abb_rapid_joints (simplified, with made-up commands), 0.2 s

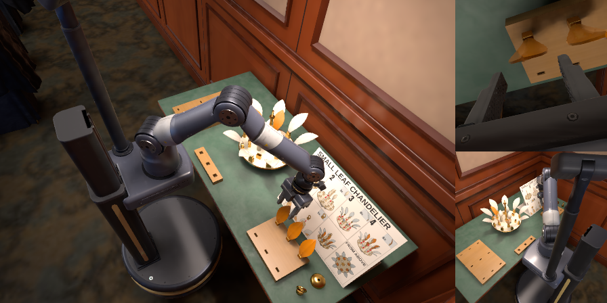R joints 45 58 63 -13 72 -39, 394 -402 115, -29 0 -96, -1 -100 0, 61. Torso joints 559. Base. Camera -55 -752 1096, 31 55 -78, 88 -48 1
MoveAbsJ [45.2,57.7,62.8,-12.5,72.1,-39.4], v10, fine, tool0;
g_MoveTo 60.8;
Set_torso [558.7];
Set_base [0.0,0.0,0.0];

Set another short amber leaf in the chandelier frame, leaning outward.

MoveAbsJ [45.8,58.9,64.2,-12.2,68.8,-39.5], v30, fine, tool0;
